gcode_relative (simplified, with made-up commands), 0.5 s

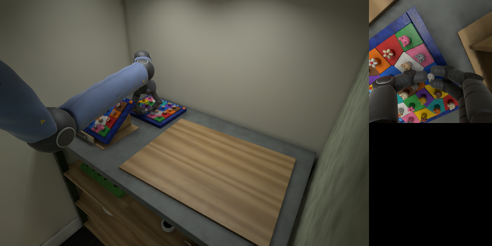R 854 -282 26, 0 1 -100, -54 84 1, 4, tips 0 -17 158, 15 9 159, -15 9 159. Base. Camera -20 -671 563, 82 18 -54, 23 -97 2

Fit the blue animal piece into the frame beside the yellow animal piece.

G91 G1 X0.0 Y0.0 Z0.0 A0.0 B0.0 C0.0 S13.8
M100 (thumb) 0.0 -4.0 1.1
M100 (index) 0.0 10.2 1.5
M100 (middle) 0.0 10.6 1.8
